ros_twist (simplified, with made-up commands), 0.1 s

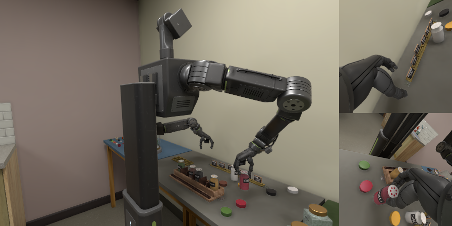R 327 -216 952, 1 0 -100, -68 74 -1, 30, tips 13 15 104, 21 59 105, 5 58 105, -8 34 50, -15 29 52. L 464 168 957, 0 0 -100, -87 50 0, 58, tips 12 -4 105, 20 -75 106, 5 -75 106, -8 -34 55, -17 -32 51. Base. Camera -426 -726 1341, 55 83 -11, 83 -56 -3

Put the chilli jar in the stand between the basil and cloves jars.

right_twist: {linear: {x: 0.033, y: 0.255, z: 0.079}, angular: {x: -0.02, y: 0.01, z: -1.19}}
right_gripper: {position: 0.016}
right_thumb: {thumb_x: 0.000, thumb_y: 0.000, thumb_z: 0.000}
right_index: {index_x: 0.000, index_y: 0.000, index_z: 0.000}
right_middle: {middle_x: 0.000, middle_y: 0.000, middle_z: 0.000}
right_ring: {ring_x: 0.000, ring_y: 0.000, ring_z: 0.000}
right_little: {little_x: 0.000, little_y: 0.000, little_z: 0.000}
left_twist: {linear: {x: 0.000, y: 0.000, z: 0.000}, angular: {x: 0.00, y: 0.00, z: 0.00}}
left_gripper: {position: 0.059}
left_thumb: {thumb_x: 0.000, thumb_y: 0.000, thumb_z: 0.000}
left_index: {index_x: 0.000, index_y: 0.000, index_z: 0.000}
left_middle: {middle_x: 0.000, middle_y: 0.000, middle_z: 0.000}
left_ring: {ring_x: 0.000, ring_y: 0.000, ring_z: 0.000}
left_little: {little_x: 0.000, little_y: 0.000, little_z: 0.000}
cmd_vel: {linear: {x: 0.000, y: 0.000}, angular: {z: 0.00}}
